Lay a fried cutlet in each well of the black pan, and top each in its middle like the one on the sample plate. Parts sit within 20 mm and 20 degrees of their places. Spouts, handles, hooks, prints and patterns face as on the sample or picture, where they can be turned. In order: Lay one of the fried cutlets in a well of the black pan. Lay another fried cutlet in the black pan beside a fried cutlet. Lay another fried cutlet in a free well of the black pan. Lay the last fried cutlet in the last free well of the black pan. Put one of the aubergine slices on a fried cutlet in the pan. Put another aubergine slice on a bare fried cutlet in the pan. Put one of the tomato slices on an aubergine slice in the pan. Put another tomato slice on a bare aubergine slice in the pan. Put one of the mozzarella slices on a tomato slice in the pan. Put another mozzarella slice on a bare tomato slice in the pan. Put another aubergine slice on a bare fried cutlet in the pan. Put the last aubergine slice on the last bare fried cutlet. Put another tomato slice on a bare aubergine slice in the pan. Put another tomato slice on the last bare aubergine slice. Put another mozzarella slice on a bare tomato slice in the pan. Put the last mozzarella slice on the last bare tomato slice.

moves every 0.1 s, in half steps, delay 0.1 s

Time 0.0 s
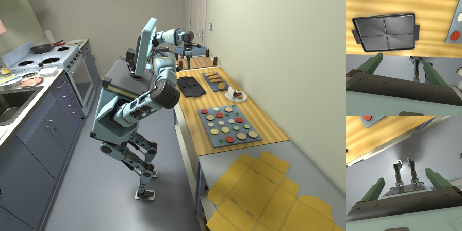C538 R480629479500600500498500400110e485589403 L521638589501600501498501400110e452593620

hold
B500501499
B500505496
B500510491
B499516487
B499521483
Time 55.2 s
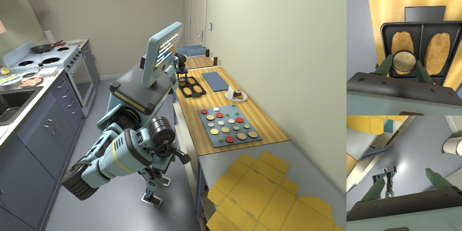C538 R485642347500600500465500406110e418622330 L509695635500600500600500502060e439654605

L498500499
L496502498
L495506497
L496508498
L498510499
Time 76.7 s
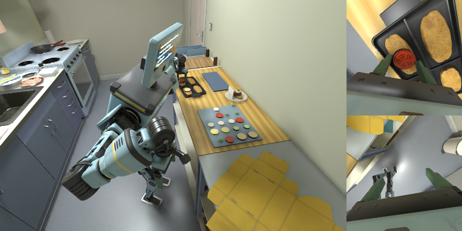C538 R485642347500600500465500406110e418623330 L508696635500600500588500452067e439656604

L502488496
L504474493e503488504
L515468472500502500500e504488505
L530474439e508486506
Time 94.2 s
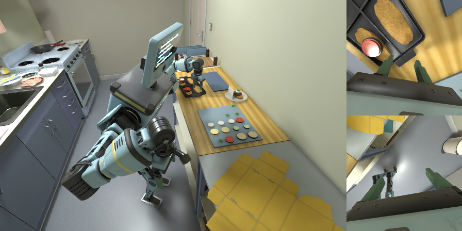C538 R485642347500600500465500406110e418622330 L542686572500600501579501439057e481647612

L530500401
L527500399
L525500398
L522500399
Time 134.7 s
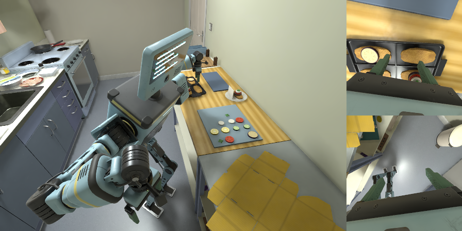C538 R470642319500600500449500414110e402623314 L545684608500600501510501400075e476650582

L546502397
L546502397e532502503
L546500397e538494505
L544500396499500502500
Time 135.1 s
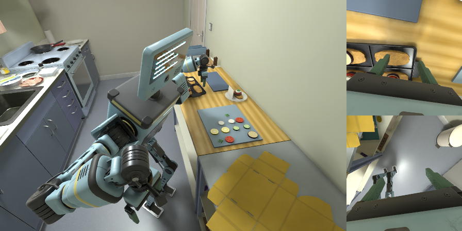C538 R470642319500600500449500414110e402623314 L555684585500600501510501400075e483651583

L544500396
L546502397
L545502399
L545500399
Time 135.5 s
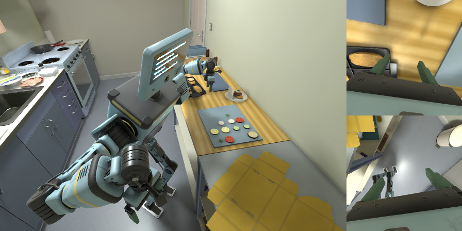C538 R470642319500600500449500414110e402623314 L565684563500600501510501400075e496649583

L546500397
L545500399
L545500399
L545500399
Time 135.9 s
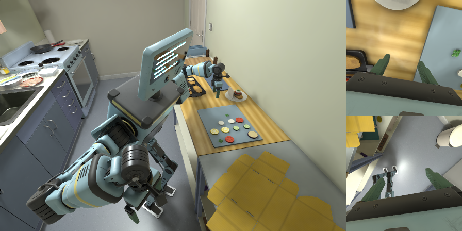C538 R470642319500600500449500414110e402623314 L575684540500600501510501400075e515646580

L544500396
L544500396
L545500399
L545500399
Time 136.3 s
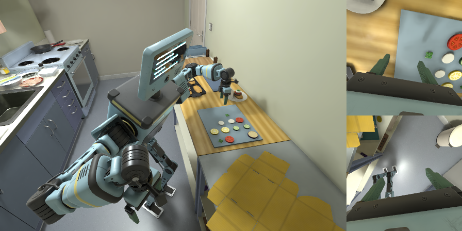C538 R470642319500600500449500414110e402623314 L585684518500600501510501400075e534639571

L545500399
L545500399
L544502396e573478426
L544502396e568478419
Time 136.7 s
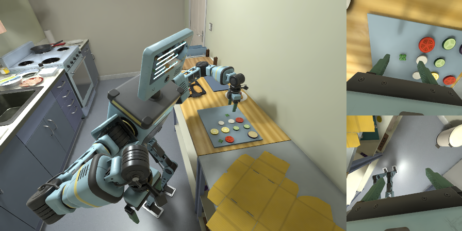C538 R470642319500600500449500414110e402623314 L595684495500600501510501400075e552633555

L543500398e559472414
L546498397e556476407
L545502399
L545506399
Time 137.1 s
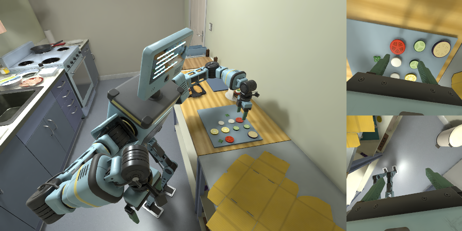C538 R470642319500600500449500414110e402622314 L603684476500600501510501400075e562629540

L544514401
L538528411498500499500
L529542434
L520548458
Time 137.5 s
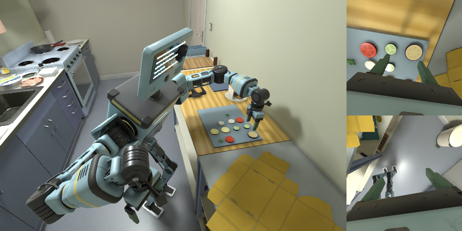C538 R470642318500600500449500414110e401622314 L613688452500600500510500400075e570629514

L510542481
L503530495500500500500
hold
hold
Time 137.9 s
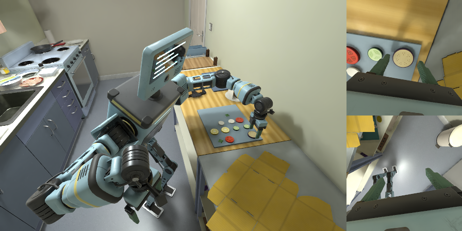C538 R470642319500600500449500414110e401622314 L615696448500600500510500400075e571631510

hold
hold
L500514504500500500492
L497528505
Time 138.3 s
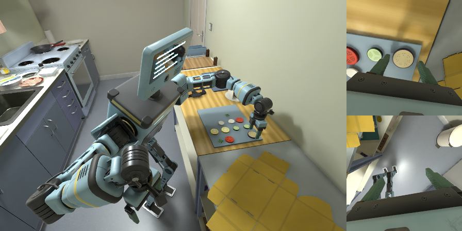C538 R470642319500600500449500414110e401622314 L615697448500600500510500400067e571632511

L498526504
L500512500e499500502
L500506500e499492497
L500504500e498494499
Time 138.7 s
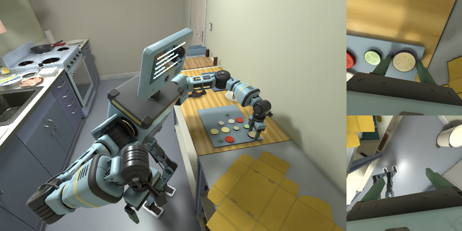C538 R470642319500600500449500414110e402623314 L615700449500600501510501400067e571632511

Le499500502
hold
hold
L500500500499500502492
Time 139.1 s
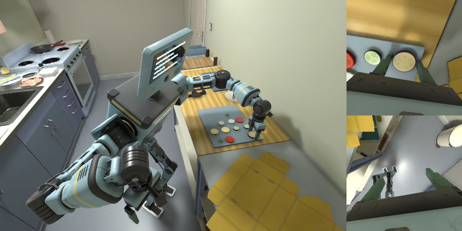C538 R470642319500600500449500414110e402623314 L615700449500600500510500400067e571632511

L500498500
hold
L500498500498500499497
L500498500
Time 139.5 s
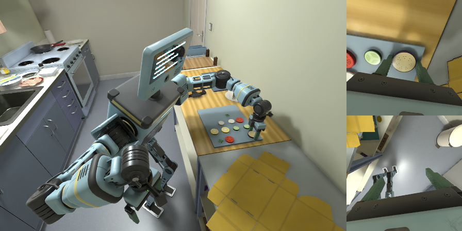C538 R470642319500600500449500414110e402623314 L615700449500600500510500400060e571632511

L500498500500500500496
L500500500500500500508
hold
hold
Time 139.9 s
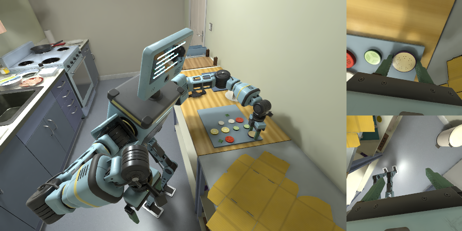C538 R470642319500600500449500414110e402623314 L615700449500600500510500400060e571632511

L497480505
L493460517
L479460548
L460474579
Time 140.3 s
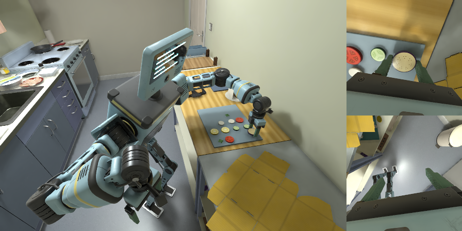C538 R470642318500600500449500414110e402623314 L613694454500600500510500400060e570628517

L454486595
L452494599502500501500
L452498599e455514601
L453498597
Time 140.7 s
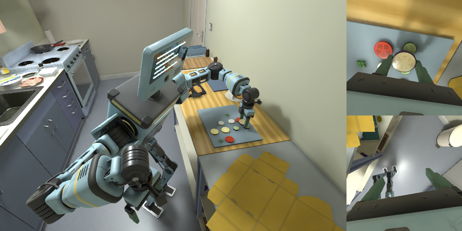C538 R470642319500600500449500414110e402623314 L602692475500600500510500400060e562629540

L454500600
L454500600
L452500599500500500500
L452500599
